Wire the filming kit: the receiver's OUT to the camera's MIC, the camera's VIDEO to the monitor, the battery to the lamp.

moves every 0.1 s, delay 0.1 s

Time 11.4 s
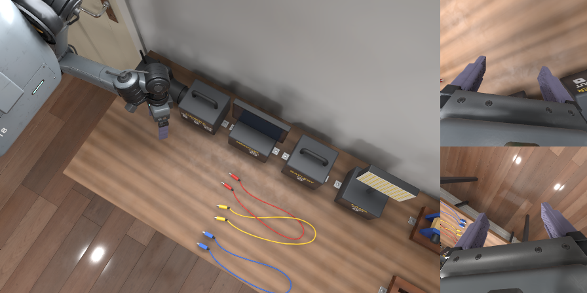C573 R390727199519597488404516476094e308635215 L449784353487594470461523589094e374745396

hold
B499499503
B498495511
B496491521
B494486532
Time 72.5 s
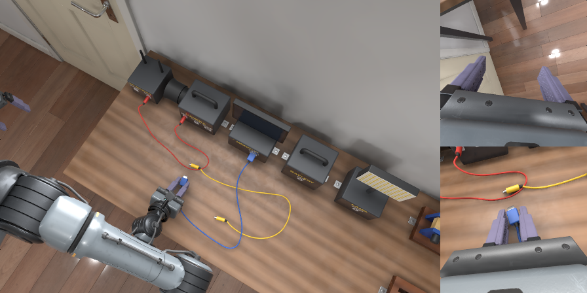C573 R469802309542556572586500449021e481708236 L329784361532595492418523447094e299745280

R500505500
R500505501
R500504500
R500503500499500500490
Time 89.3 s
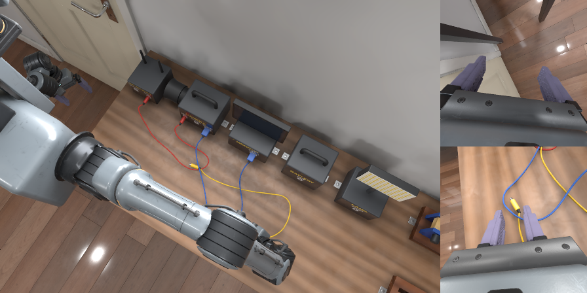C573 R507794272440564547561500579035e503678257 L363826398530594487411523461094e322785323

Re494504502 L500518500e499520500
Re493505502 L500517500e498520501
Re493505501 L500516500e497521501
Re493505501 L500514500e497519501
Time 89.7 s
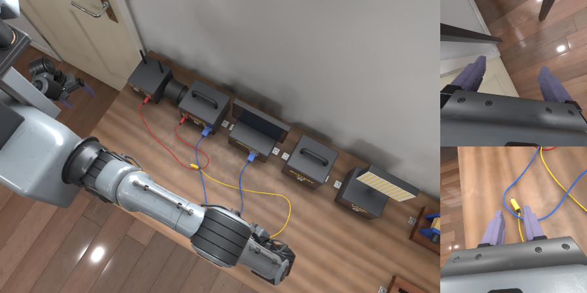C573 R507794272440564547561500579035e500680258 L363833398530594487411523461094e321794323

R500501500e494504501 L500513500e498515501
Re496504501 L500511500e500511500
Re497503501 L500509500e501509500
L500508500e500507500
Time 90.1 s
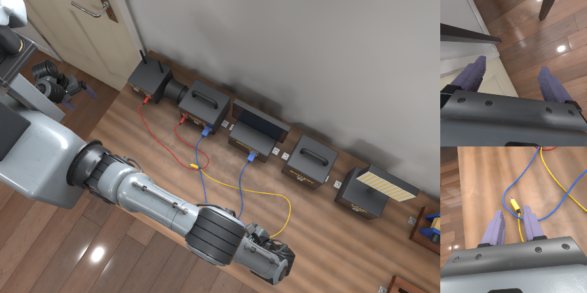C573 R507794272440564547561500579035e498681259 L363838398530594487411523461094e321800323

L500506500e500505500
R500501500 L500504500e500504500
L500502500
hold
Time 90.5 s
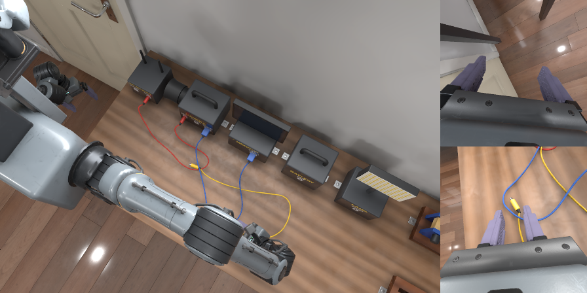C573 R507794272440564547561500579035e497682259 L363840398530594487411523461094e321802323

hold
R491504507500500500490
R482507514
R478508518500499500500
R478509518
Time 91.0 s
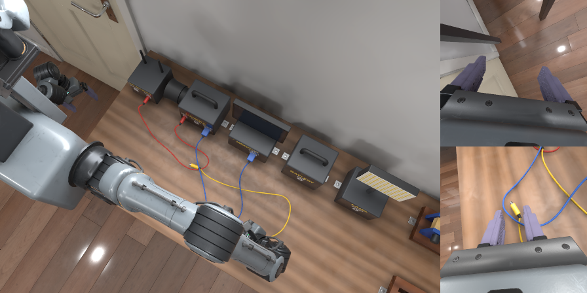C573 R502796276439564547561500579035e498680262 L363840398530594487411523461094e321802323

R483512514
R490514508
R497513502
R502510499
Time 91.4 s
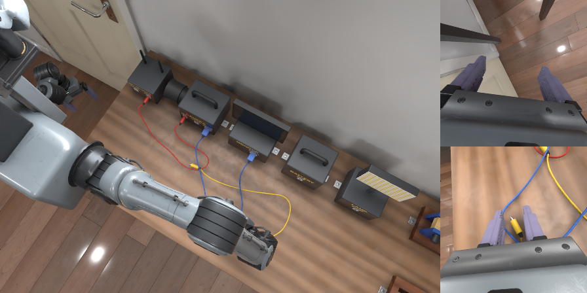C573 R496802281439564547561500580035e500683263 L363840398530595487411523461094e321802323

R506505496
R507502495
R506501495
R505502496
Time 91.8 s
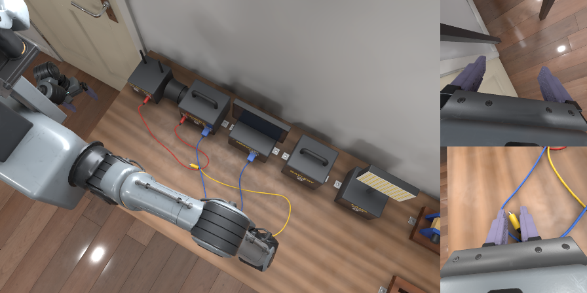C573 R498804279439564547561500580025e501685262 L363840398530594487411523461094e321802323

hold
hold
hold
R503500498
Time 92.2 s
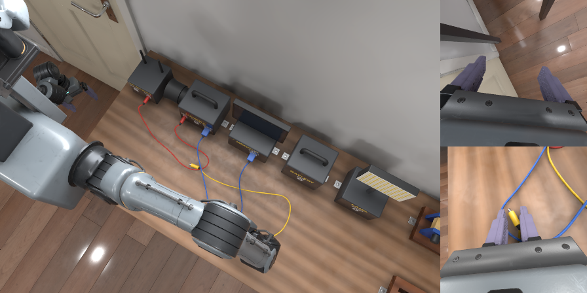C573 R499804279439564547561500580025e501685262 L363840398530594487411523461094e321802323

R503499498
R502500499
hold
R500501500
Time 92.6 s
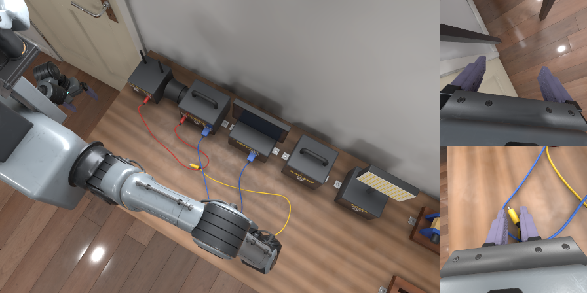C573 R500804278439564547561500579025e501685262 L363840398530594487411523461094e321802323

R500501499500499500475
hold
hold
hold
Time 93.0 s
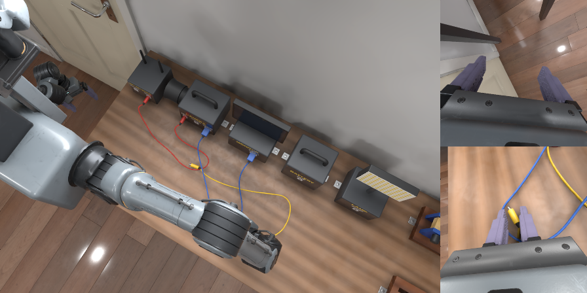C573 R500804278439564546560500580011e501685262 L363840398530594487411523461094e321802323

hold
hold
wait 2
R500488500
R502475500500501500500
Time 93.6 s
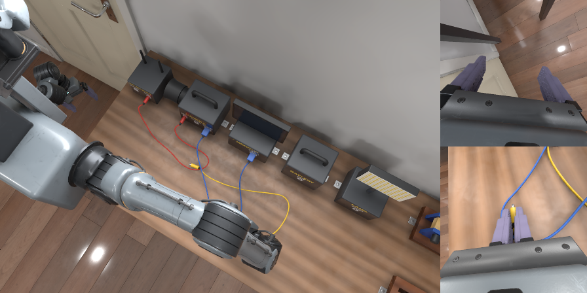C573 R500802278439564546560500580011e500684262 L363840398530594487411523461094e321802323

R510469500500504500500 L500500500
R517469499500507500500
R528471498500511500500
R536473498500515500500
